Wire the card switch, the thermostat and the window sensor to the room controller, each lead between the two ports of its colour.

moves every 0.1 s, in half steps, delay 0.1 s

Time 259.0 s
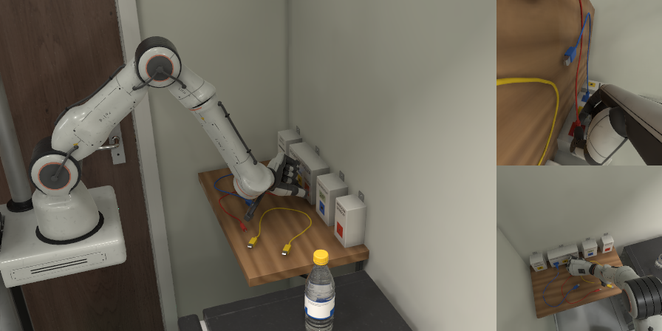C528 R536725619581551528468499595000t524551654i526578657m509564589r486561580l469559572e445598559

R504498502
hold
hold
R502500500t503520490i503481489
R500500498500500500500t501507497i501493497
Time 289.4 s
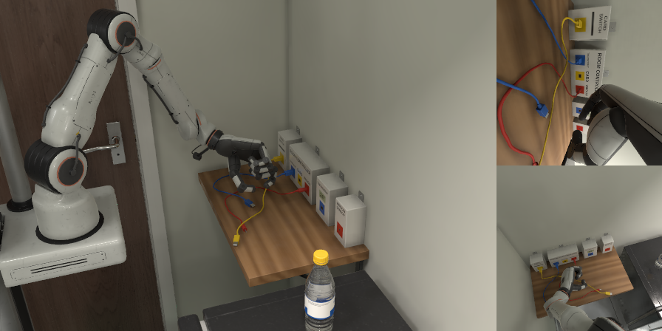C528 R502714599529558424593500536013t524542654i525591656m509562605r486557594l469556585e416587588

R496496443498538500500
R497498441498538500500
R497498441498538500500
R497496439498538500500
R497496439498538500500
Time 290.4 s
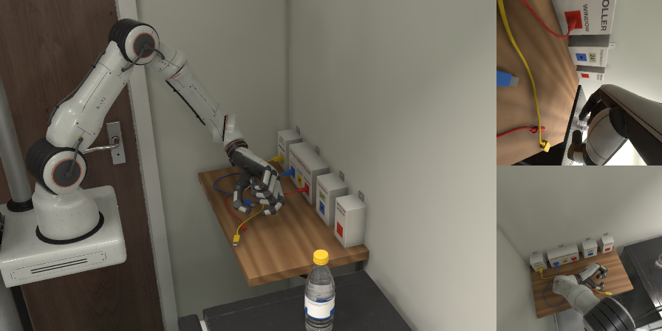C528 R497717567477557421596500472013t524542654i525591656m509562605r486557594l469556585e429594584

R496514463500510500500
R498508480
R499502494
hold
hold
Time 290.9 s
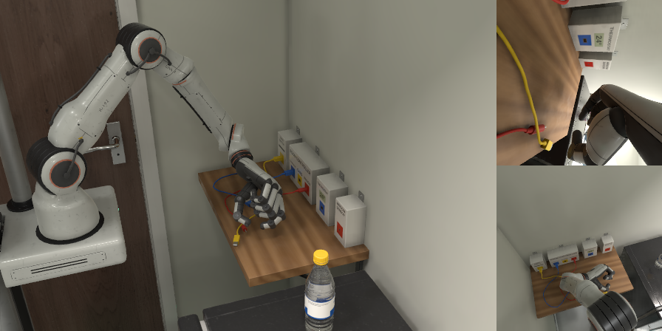C528 R496720561472557423594500466013t524542654i525591656m509562605r486557594l469556585e431595583

hold
R485498504500494500500
R469498509498486500500
R452498515498480498500
R448498516500476500500
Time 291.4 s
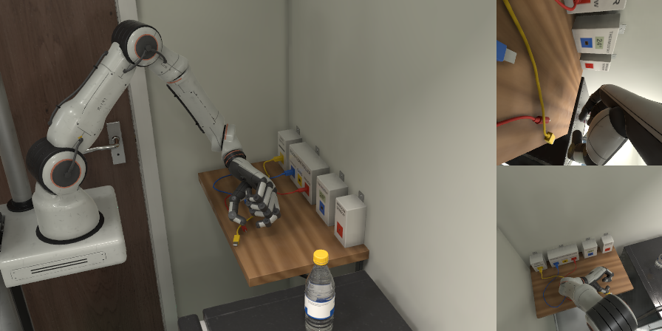C528 R492719563478556421596500473013t524542654i525591656m509562605r486557594l469556585e429594583

R452500515500478500500
R463500510500484500500
R479498504
R494498499
hold
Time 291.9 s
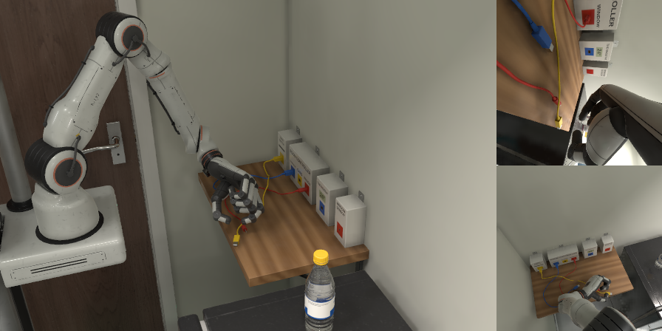C528 R484719566490556418599499487013t524542654i525591656m509562605r486557594l469556585e420588585

hold
hold
R498510496
R499522494
R499534494500498500500
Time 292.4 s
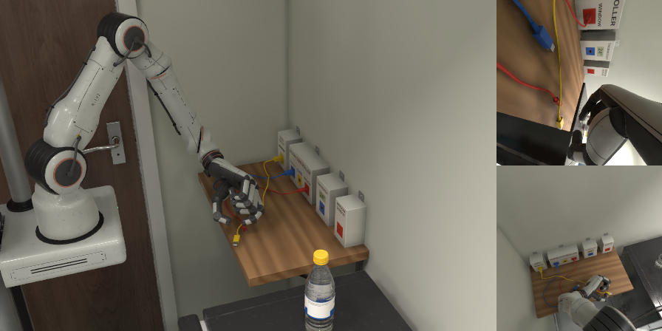C528 R484721566489556418599500487013t524542654i525591656m509562605r486557594l469556585e421589585

R499540494
R499540494
R501534494
R500524496502500500500
R498516498
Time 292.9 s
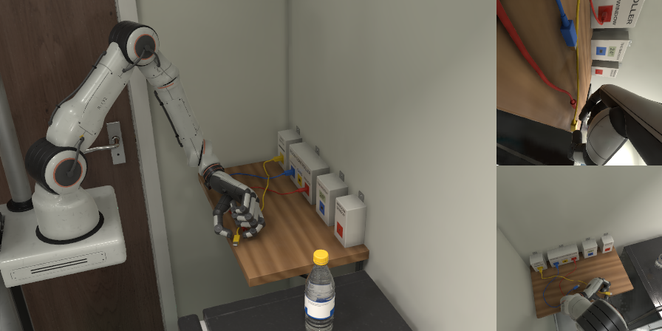C528 R484731565489556418599500487013t524542654i525591656m509562605r486557594l469556585e427596590

hold
hold
hold
R499500494500502500500t500505500i501495500
R497502492500504500500
R497502492i500495500
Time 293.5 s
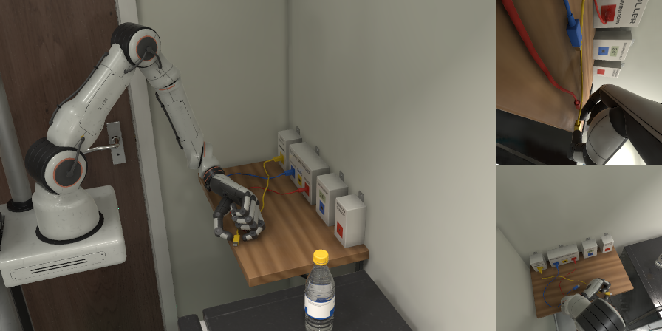C528 R484732565489557418599500487011t524543654i525590657m509562605r486557594l469556585e427597590

R498502496t500502500i500495500
Ri500495500
Rt501502500i501495500
Rt501504500i501494499
Rt501500500i500499499
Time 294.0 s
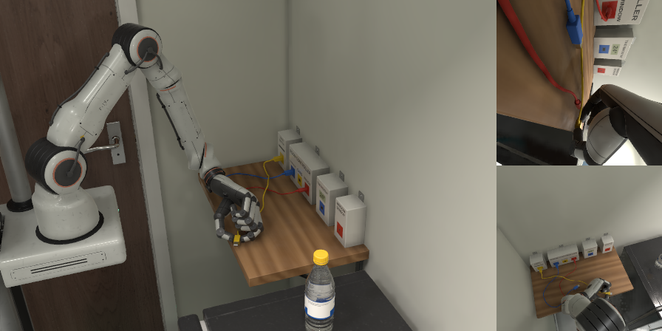C528 R484733564488557418599500486004t524548655i525584657m509562605r486557594l469556585e427597590

Rt501503498i501495497m500500498r500500498l501500498
Rt501507496i502491495m500499495r500500496l501501496
Rt501510496i502489495r500500496
Rm500500495r500500496l501501496
Ri502489495m500500495r500500496l501501497
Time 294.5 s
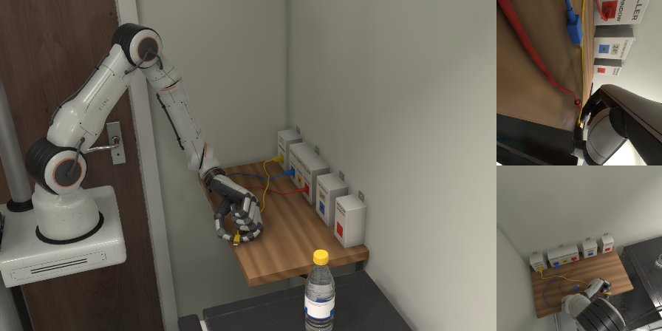C528 R484733564488557418599500486001t524550653i526582656m509561601r486557590l470557581e427597590

R498496498t501510496m500500496r500501496l501501497
R498492498500498500500m500500496r500501496l500501497
R500480502500492500500t501508497i501491496m500500496r500501496l500501497
R501468506500484500500t501505498i501494497m500500496r500501496l500501497
R505460513500476500500t501504499i501495498m500501496r499501496l500501497
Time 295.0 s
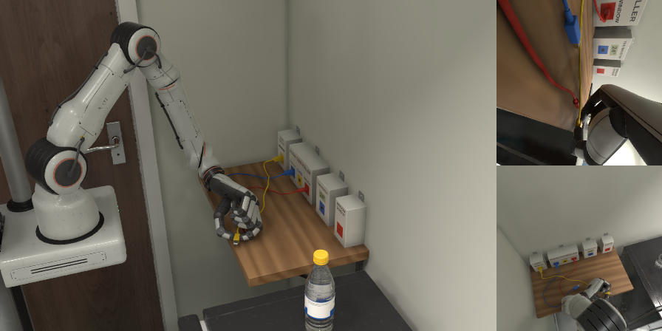C528 R484730564492557418599500490001t524550654i526581657m509562593r486558583l470558575e425594588

R508458517500470500500r499501497l500501497
R511462523500468500500t501506498i501494497m500502498r499502498
R515470528500466500500t501507497i501493496
R516480532500464500500t501508497i501491496r500502499
R518488536502464500500t501509496i502491495
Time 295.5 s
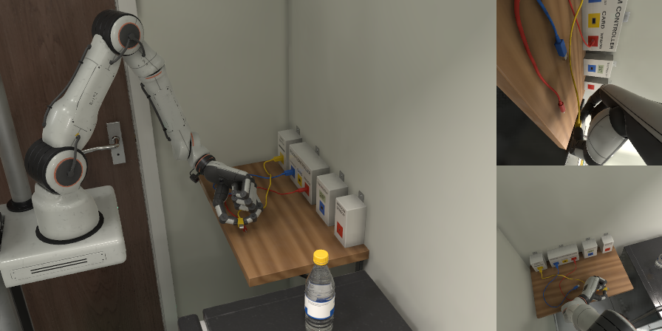C528 R489721571516556419598501519002t524549654i526581657m509564589r485560580l469560572e416585583

R520492538502464500500t501510496i502490495
R522494539502464500500
R522496539502464500500
R522496539502462498500
R522494539502462498500
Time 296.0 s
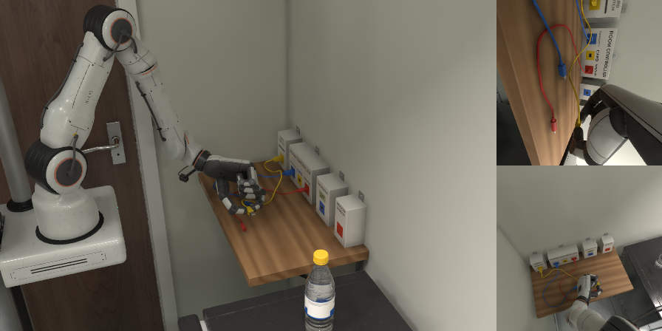C528 R496719583542556429586501551002t524550654i526581657m509564589r486561579l469560572e414583580

R522494539502464500500
R522494539502464500500
R522496537504462500500
R522496537504462500500
R524494537502464500500
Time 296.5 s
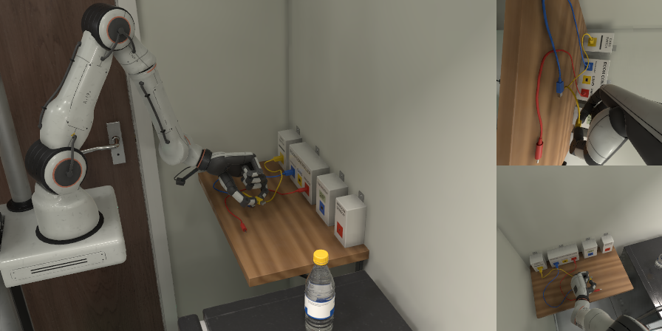C528 R504718595563557447563501577002t524550654i526581657m509564589r486561579l469560572e415581576

R524494537502464500500
R524494537504462500500
R522494537504462500500
R524494537502462500500
R526494537502462500500
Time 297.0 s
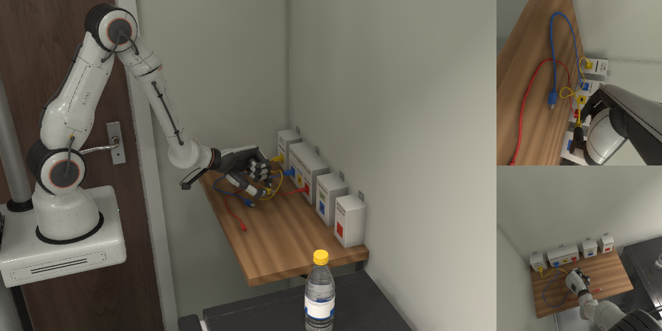C528 R510717606576557469537501593002t524550654i526581657m509564589r486561579l469560572e418581571

R524494537502464502500
R524494537502464500500
R524494535504464500500
R526494535504462502500
R526494537502462502500
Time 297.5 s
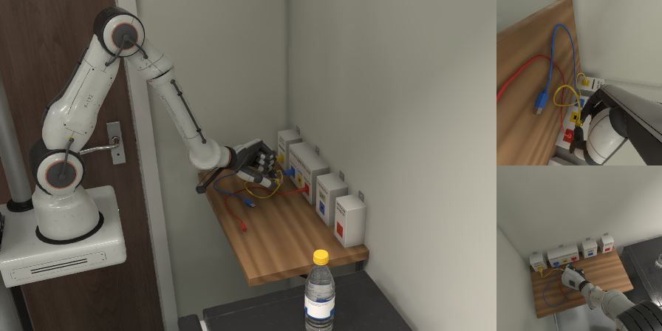C528 R517716620582557500500501600002t524550654i526581657m509564589r486561579l469560572e425583566

R524496535502466500500
R521496531502470500500
R518494522502476500500
R513496514502482502500
R505498507
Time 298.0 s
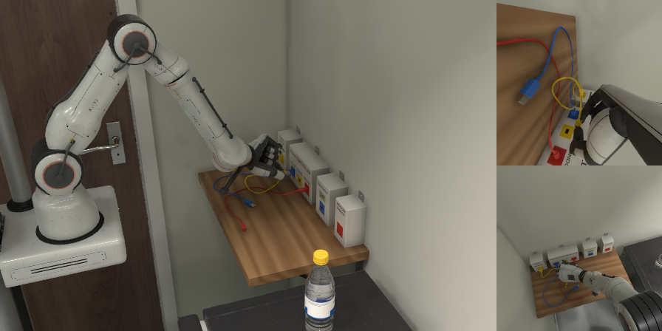C528 R522715630579558522473501596002t524550654i526581657m509564589r486561579l469560572e431587564

hold
Rt502508497i502491496
Rt502505498i501495497
Rt501504499i500496498
hold
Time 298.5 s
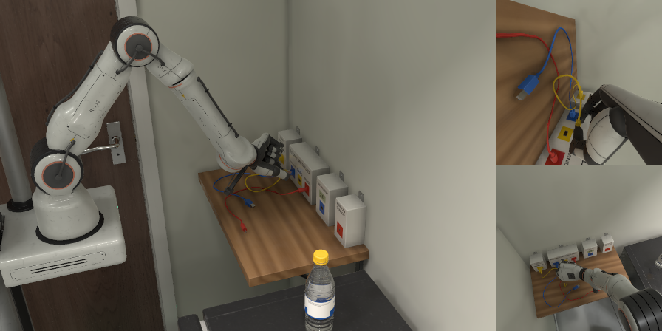C528 R522716631578558524471500596002t525549654i526581657m509564589r486561579l469560572e432587564

hold
R502502498500500498500t501507497i501493496l500500501
R506512501t501508497i502492496
R512524501500498496500t501509497i502491496
R516532504498498496500l501500500
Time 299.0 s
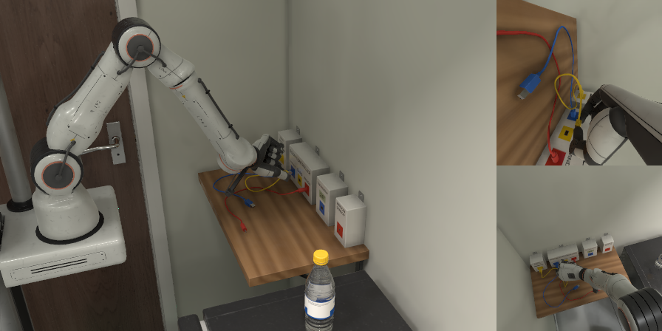C528 R524717631578557524470500595002t525550654i526581657m509564589r486561579l468560572e434590565

R516534504498500496500t501509496i501490495
R516528504500500496500
R512518503500498496500t501511495i502488494
R510508501t501508497i502491496
R506502501
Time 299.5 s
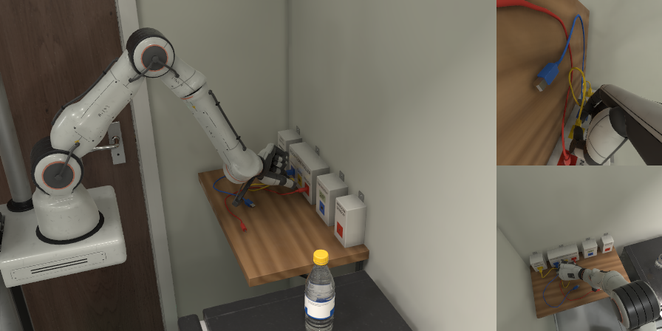C528 R528725633580555525469502595002t524550654i526581657m509564589r486561579l469560572e440596567

R504498500
hold
hold
R500498498
R502498498
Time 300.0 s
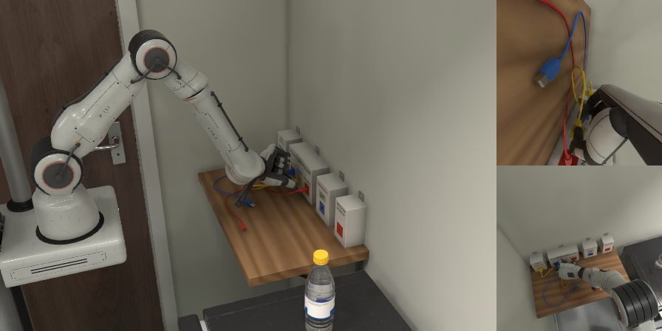C528 R529725633580555525469502595002t524550654i526581657m509564589r486561579l469560572e440596567

R504500500
R504500500
R504498500
R506498501t501510496i501490495
R508498501t501512495i502488494
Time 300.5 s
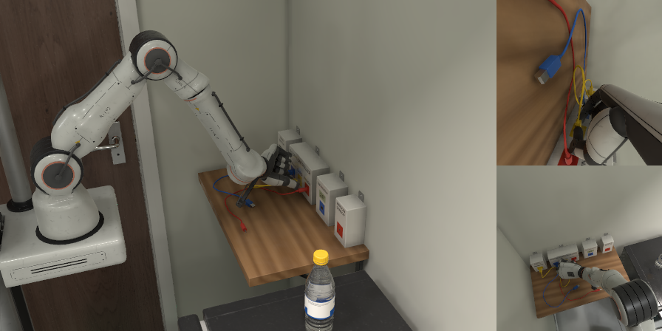C528 R530725633580555525469502595002t525550654i526581657m509564589r486561579l469560572e441597568

Rt501514495i502486493
Rt501515494i503484492
Rt502517492i504483490
Rt502519491i504481489
hold
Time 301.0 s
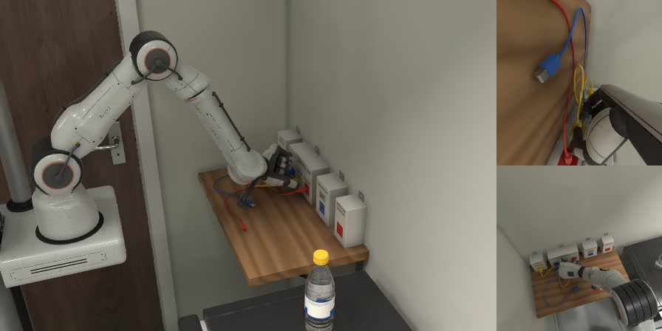C528 R531725633580555525469502595001t526550654i529581656m509564589r486561579l469560572e441597568

R504500502
R508498503
hold
R508498501
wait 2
R502498500
R498498498
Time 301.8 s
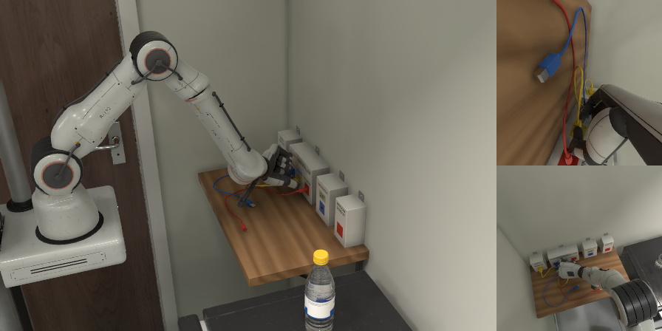C528 R531726633580555525469502595002t525549654i526581656m509564589r486561579l469560572e441597568

R494498497
R490498497
R492498499t501516493i503485492m500500499
R498498502t501511495i502489494m500501498r499501498l500500499
R502498502t501509497i502491496m500501499r500501499
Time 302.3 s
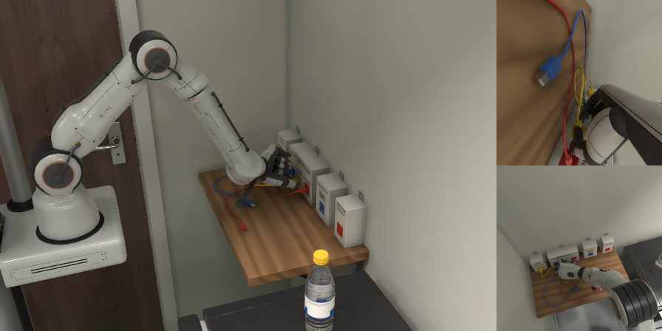C528 R529726633580554525469502595002t525550654i526581657m509564589r486561579l469560572e441597568

R506498503t501511496i502489495
R508498503t501513495i502487494m500500501l501500501
R508500503t501515493i502485492r499500501
R506498503t501518492i502484491m500499501
Rt502520491i503483490
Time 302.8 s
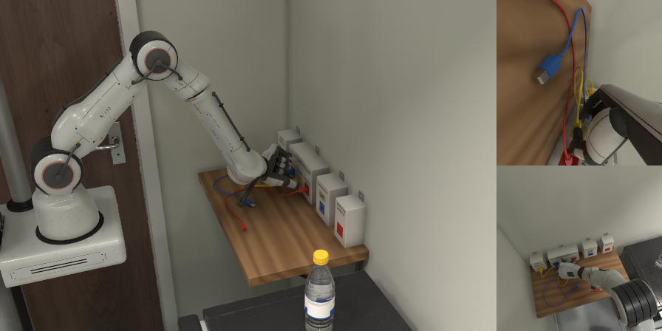C528 R530726633580555525469502595002t525549655i526580656m509565588r485562579l469560572e441597568

Rt502521490i504482490
hold
hold
R506496503t503525487i505479487r500499500
R510496503t505534480i507471480m500500501l501499500
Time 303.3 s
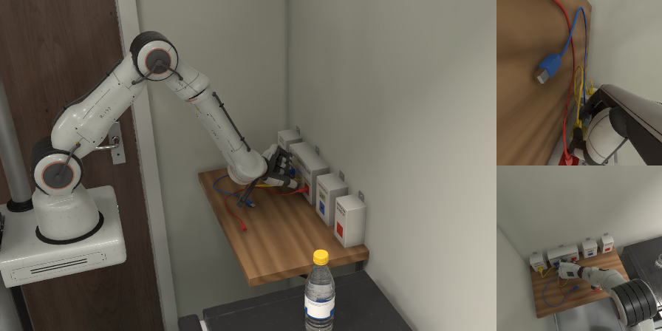C528 R530726634580555525469502595002t525549655i526580656m509564589r485562579l468560572e441597568

R512496503t505535479i507470479
R513496506
R515496506
R517496506
hold
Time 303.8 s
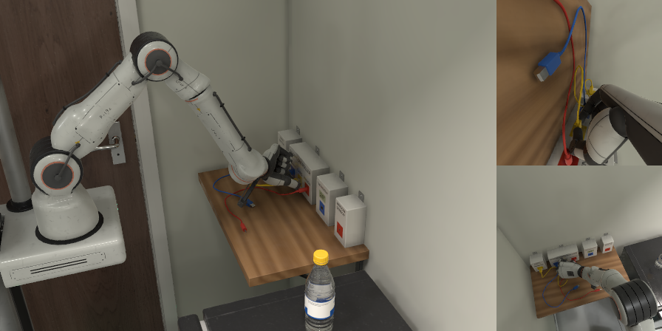C528 R531726634580555525468502595002t525549655i526580656m509564590r485561580l469559572e442598568

hold
R511496505498500502500
R510496503497498506500
R508496501497498506500
R504496500497496506500
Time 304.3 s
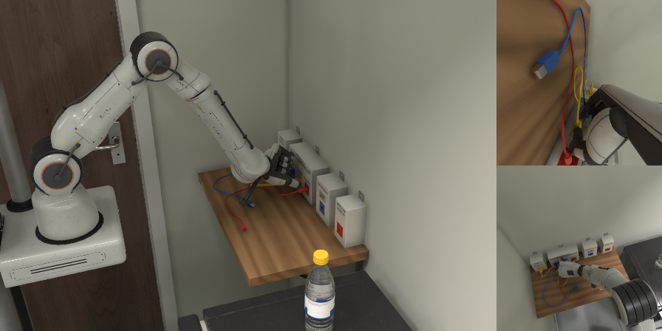C528 R531726634578557526467502594002t525549655i526580656m509564590r485561580l469559572e441597567

R502496498497494508500
R500496498497494508500
hold
hold
hold
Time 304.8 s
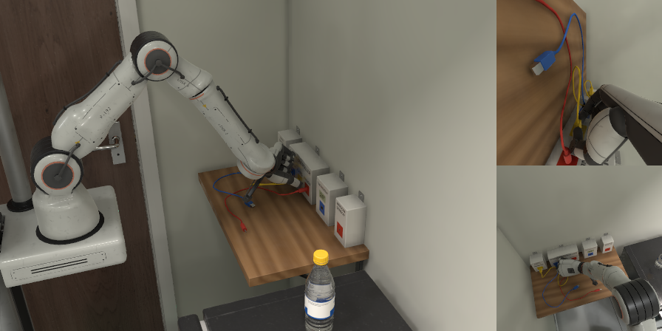C528 R531726634574562528463502593002t525549655i526580656m509564590r485561580l469559572e441597566

R502498500
R504498500
R508498501
R510498503
R512500503
R514500504
hold
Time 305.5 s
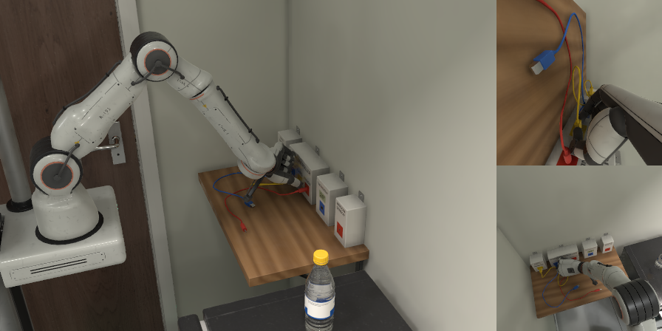C528 R532726634574562528463502593002t525549655i526580656m509564590r485561580l469559572e442597566

hold
R506500499t503527485i505475485m500500499
R500500496500502500500t501510496i502491496m500500499
R494502495500504500500t500499500i499500500m500500501l500500501
R487502494502506498500t500498500i499501500m500500501l500500501
R483502494504506496500t501498500i500502500l501500500
R479502494504506496500t501498499i500502499l501500499
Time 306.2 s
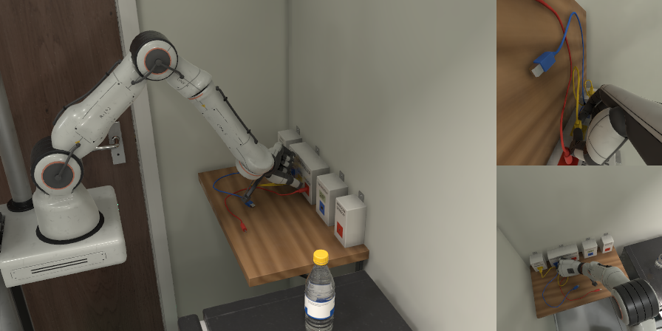C528 R530726633575561526466502594005t524547655i526582657m509564590r485561580l468559573e441596567

R481502494504508496500t502497499i500503499
R483500494504506496500t501497500
R491498495502504496500m500500501r500500501l500500501
R496498498t499501500i499502500m500499505r500498503l500499502
R498498500t499502500m500498509r501495505l501497508
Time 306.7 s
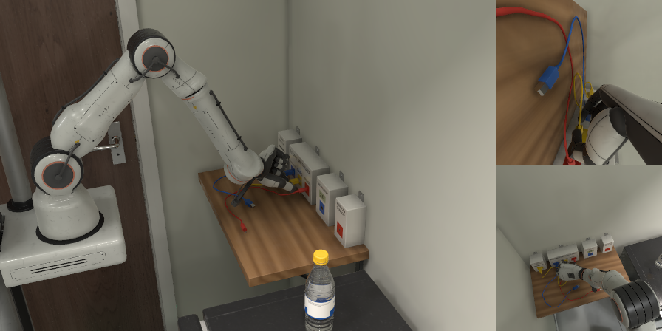C528 R527726632578558524471500596010t526544655i526585656m509564590r485561580l468559572e440595567

Ri500501501m500498510r500498508l501499505
Rt500502500m500500503r500499506l501500503
Rm500500503r500499504l501500502
Rm500500503r500500503
R498498500m500499505r500500503l500500502
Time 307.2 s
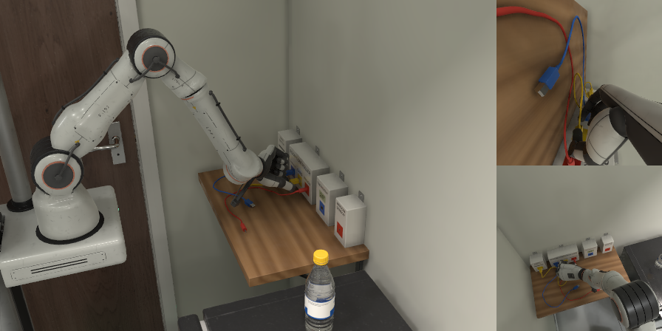C528 R527726632578558524471500596006t525546655i525587657m509562601r486556589l469557580e440595567

Rm500500503r500500503l500500502
Rm500501502r500500503l501500502
Rl501500502
Rr500501501l501500502
Rt499505500i500495500l501499502
hold
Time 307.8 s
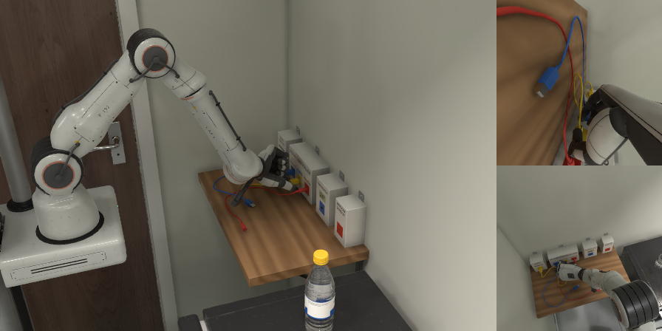C528 R527726632578558524471500596006t525547655i525587657m509562605r486557594l470556583e440595568

Rt500499500i501494500
Ri501494500
Ri501494500
Ri501494500
Rt501508497i501494496r500500499l500500499
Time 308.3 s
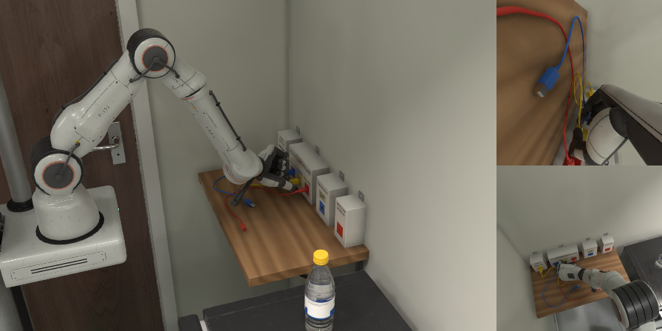C528 R527726632578558524471500596002t525547655i526578657m509562605r486557594l470556585e440595568

Rt502522490i503484488m500500496r500500496l500500497
Rt504533481i506474479l501500496
Rt505536479i507470476m500500495r500500496l501501496
Rt505537478i507468475m500500495r500500496l501501496
R500498500r500500496l501501497
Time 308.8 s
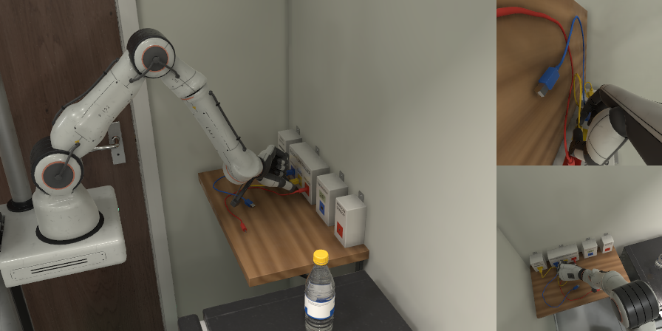C528 R527726632578558523471500596001t524547655i526578658m509562600r486557589l470556580e440595567

R504498500m500500496r500501496l500501497
R508498503m500500496r500501496l500501497
R512498503
R516496504m500500496r499501496l500501497
R520496504
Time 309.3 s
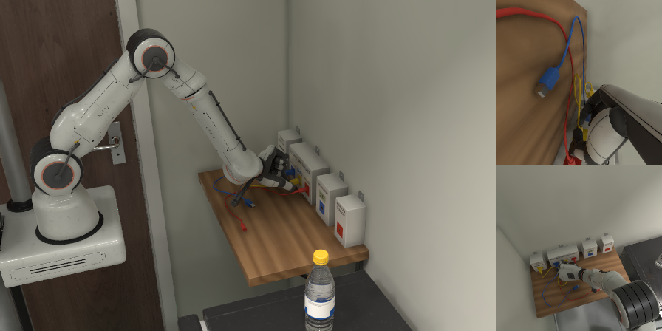C528 R527727632578558523471500596001t524548656i526578658m509562594r487558583l470558575e440596568

R522494504i507469477m500501497r499502498l500501498
R525494507
R527494507i507469477m500502498r500502499
R526498505
R526500503
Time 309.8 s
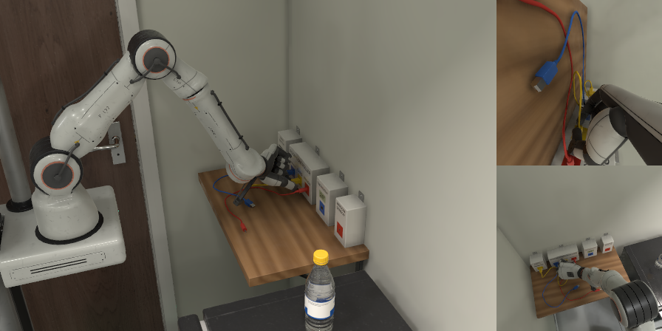C528 R529726633578558524471500596002t526548656i526578657m509564589r486560580l469559573e440596568

R526500505
R526496505
hold
R528496501
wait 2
R518496498
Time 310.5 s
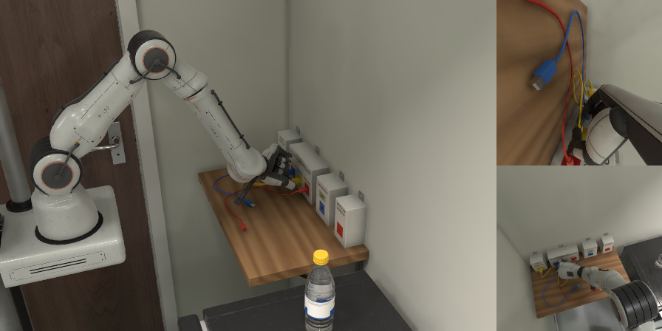C528 R529726633578558524471500596002t527548655i526578657m509565589r486560580l469559573e441597568

R510498497
R502498496
R496500496
R494500495
hold
